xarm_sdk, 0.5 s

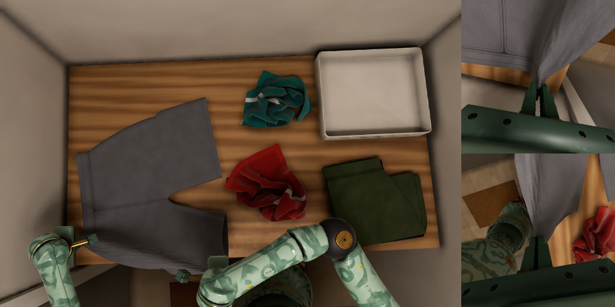R 340 106 1023, 0 0 -100, 98 -21 0, 3. L 509 511 907, 3 10 -99, -98 19 -1, 9. Base. Camera 506 34 2025, 14 -3 -99, -24 -97 0
right.set_servo_cartesian([340.5, 105.7, 1023.3, -179.7, -0.1, 78.0])
right.set_gripper_position(21)
left.set_servo_cartesian([508.6, 511.2, 906.9, -179.7, 5.9, -100.9])
left.set_gripper_position(66)
base.move(0.0, 0.0, 0.0)

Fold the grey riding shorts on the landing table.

right.set_servo_cartesian([340.2, 105.4, 1023.8, -179.6, 0.0, 78.0])
right.set_gripper_position(34)
left.set_servo_cartesian([508.6, 511.4, 907.1, -179.6, 6.0, -101.0])
left.set_gripper_position(32)
base.move(18.7, -3.7, 0.0)
